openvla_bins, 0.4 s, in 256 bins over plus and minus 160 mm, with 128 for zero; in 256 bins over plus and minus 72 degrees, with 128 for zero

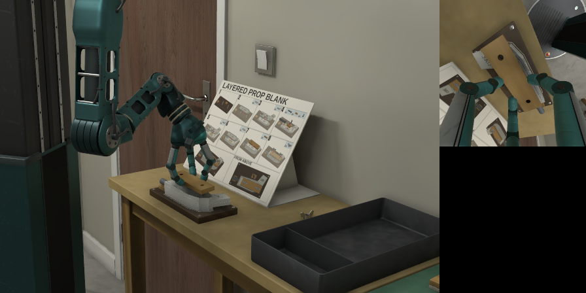R -68 75 1627, 11 93 35, -90 -6 43, 46, tips 0 -28 154, 33 19 153, -24 14 153. Base. Camera 607, 1 -96 -27

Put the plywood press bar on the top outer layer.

128 129 129 125 127 131 54 128 128 128 128 128 128 128 128 128 128 128 128
